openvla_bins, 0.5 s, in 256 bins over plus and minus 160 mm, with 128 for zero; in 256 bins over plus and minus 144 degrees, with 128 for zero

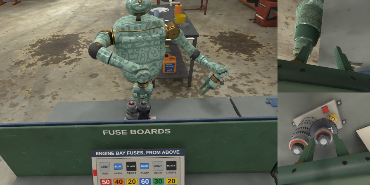R 31 54 1245, 5 80 60, 98 7 -17, 45. L 491 -15 1540, -54 64 54, -9 60 -80, 57. Base. Camera 1018, -5 -80 -60

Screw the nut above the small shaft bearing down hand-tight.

118 112 116 128 129 128 104 128 128 128 128 128 128 132 128 128 128
